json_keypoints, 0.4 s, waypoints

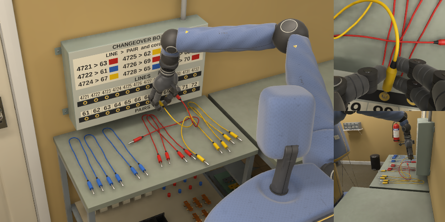R 938 -175 131, 17 1 -99, -11 99 0, 5, tips 0 -14 175, 15 13 177, -15 14 177. Base. Camera -484 616 1312, 69 -40 -60, -48 -88 3
{"arm": {"points": [918.6, -176.8, 249.0, 939.8, -187.2, 130.7, 937.1, -162.7, 130.6], "thumb": [0.0, -13.7, 174.8], "index": [15.2, 12.9, 177.1], "middle": [-15.2, 14.0, 177.5]}, "base": [0.0, 0.0, 0.000]}

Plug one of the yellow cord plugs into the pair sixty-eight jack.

{"arm": {"points": [930.1, -177.5, 248.9, 951.3, -185.9, 130.7, 949.1, -166.0, 130.5], "thumb": [0.0, 21.6, 153.3], "index": [15.2, -14.5, 162.7], "middle": [-15.2, -15.5, 162.3]}, "base": [0.0, 0.0, 0.001]}
